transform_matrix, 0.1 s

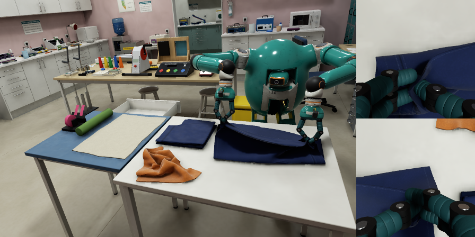R 616 -334 987, 33 -8 -94, -22 -98 0, 0, tips 0 -1 143, 12 -3 144, -12 11 145. L 652 25 901, 33 -9 -94, -21 -98 2, 0, tips 0 6 142, 12 -7 144, -12 -7 144. Base. Camera 1645 -312 1476, -89 -20 -41, -18 98 -10
right matrix: 0.919 -0.218 0.329 0.616 -0.204 -0.976 -0.078 -0.334 0.338 0.004 -0.941 0.987; gripper: 0.000; thumb: 0.000 -0.001 0.143; index: 0.012 -0.003 0.144; middle: -0.012 0.011 0.145
left matrix: 0.922 -0.207 0.326 0.652 -0.188 -0.978 -0.089 0.025 0.337 0.021 -0.941 0.901; gripper: 0.000; thumb: 0.000 0.006 0.142; index: 0.012 -0.007 0.144; middle: -0.012 -0.007 0.144
base: 0.000 0.000 0.000

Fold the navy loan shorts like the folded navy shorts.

right matrix: 0.919 -0.219 0.329 0.616 -0.204 -0.976 -0.079 -0.334 0.338 0.006 -0.941 0.986; thumb: 0.000 0.025 0.124; index: 0.012 -0.021 0.132; middle: -0.012 -0.012 0.134
left matrix: 0.922 -0.207 0.326 0.652 -0.188 -0.978 -0.090 0.025 0.338 0.022 -0.941 0.901; thumb: 0.000 -0.017 0.127; index: 0.012 0.013 0.134; middle: -0.012 0.013 0.134
base: -0.048 0.027 -0.026
